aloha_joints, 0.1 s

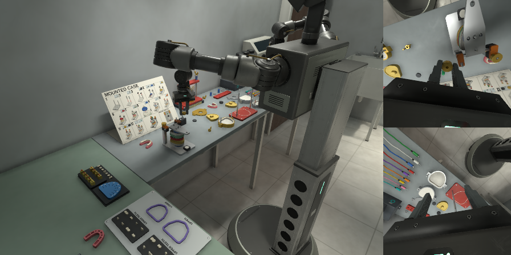R joints 123 53 -123 123 -74 12 98, 435 -367 251, 0 0 -100, -85 53 0, 81. L joints 103 43 -116 109 -71 4 132, 494 319 166, 0 0 -100, 37 93 0, 24. Torso joints 834. Base. Camera -458 1040 755, 67 -55 -50, -63 -78 0
[1.806, 0.750, -2.027, 1.899, -1.241, 0.068, 2.312, 0.22, 2.143, 0.927, -2.155, 2.147, -1.297, 0.217, 1.714, 0.74, 0.834, 0.000, 0.000, 0.000]

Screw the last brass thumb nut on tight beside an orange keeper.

[1.830, 0.785, -2.042, 1.835, -1.251, 0.104, 2.633, 0.00, 2.143, 0.927, -2.155, 2.146, -1.296, 0.217, 1.713, 0.74, 0.834, 0.000, 0.000, 0.000]
